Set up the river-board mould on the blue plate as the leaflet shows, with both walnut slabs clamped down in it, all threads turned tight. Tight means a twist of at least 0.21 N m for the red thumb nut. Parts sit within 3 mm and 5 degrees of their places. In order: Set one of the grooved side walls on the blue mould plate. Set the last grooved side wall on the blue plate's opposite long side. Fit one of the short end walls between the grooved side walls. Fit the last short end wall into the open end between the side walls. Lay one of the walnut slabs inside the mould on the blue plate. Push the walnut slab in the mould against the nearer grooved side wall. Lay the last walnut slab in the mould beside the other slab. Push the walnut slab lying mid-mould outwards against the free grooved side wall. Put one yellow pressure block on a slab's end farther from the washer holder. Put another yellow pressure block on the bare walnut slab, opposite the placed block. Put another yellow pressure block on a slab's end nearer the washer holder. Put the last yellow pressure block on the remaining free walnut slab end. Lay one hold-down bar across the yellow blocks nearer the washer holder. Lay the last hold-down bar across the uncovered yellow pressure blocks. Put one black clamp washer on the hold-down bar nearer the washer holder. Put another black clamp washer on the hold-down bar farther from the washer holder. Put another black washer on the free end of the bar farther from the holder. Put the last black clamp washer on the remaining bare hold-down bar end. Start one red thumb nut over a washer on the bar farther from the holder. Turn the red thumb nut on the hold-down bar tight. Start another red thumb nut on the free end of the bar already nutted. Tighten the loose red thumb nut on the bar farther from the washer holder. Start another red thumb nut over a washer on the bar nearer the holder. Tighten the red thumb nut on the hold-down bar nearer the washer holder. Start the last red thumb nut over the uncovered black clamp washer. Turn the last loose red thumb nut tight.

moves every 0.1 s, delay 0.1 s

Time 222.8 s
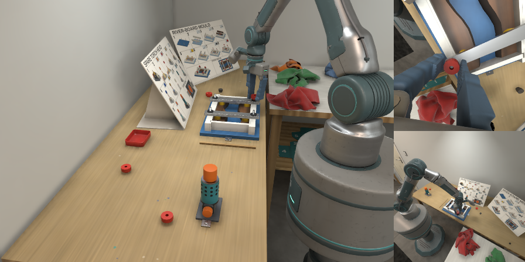C529 R557632567499600499447500585030e584502505

R509498502501559499500
R509498500500559499500
R509498498500559499500
R508498496500559499500
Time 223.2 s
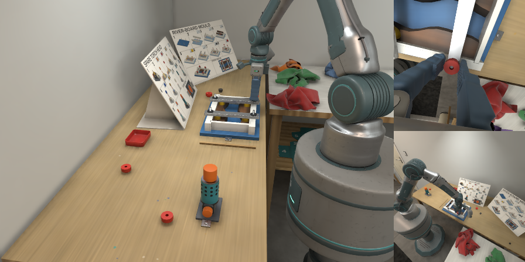C529 R560632568498600500534500594030e586501505

R507498495500555499510
R504498496500534499508
hold
R501498499499501499500
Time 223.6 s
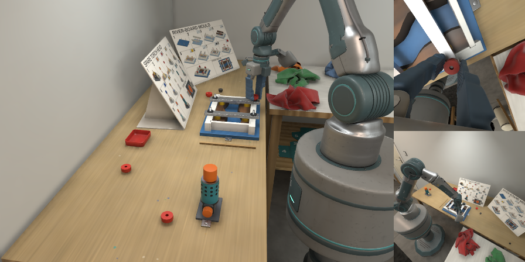C529 R562632567499600501583501555035e587500504

hold
hold
hold
hold
R499499502500475500500
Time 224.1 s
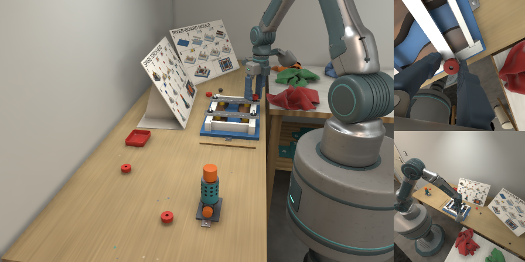C529 R562632567500600500583500555038e587500504

R497499505500450500500
R494499505500442500500
R493499502500441501500
R492498500500441501500
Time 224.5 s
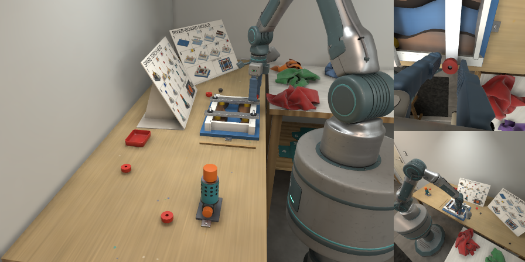C529 R560632569500600499528501596039e585502505

R492498498500441501500
R492499496500441501500
R494499494500442501500
R495499493500442500500
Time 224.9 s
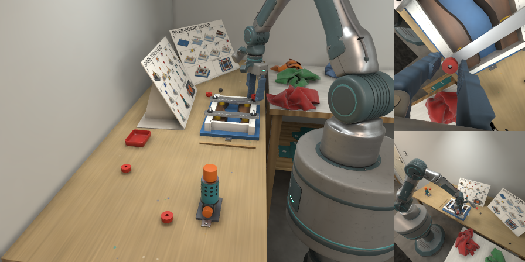C529 R556632568500600499442501581038e584502505

R496498492500441500500
R497498491500441501500
R500498490499441501500
R503499490499441500500
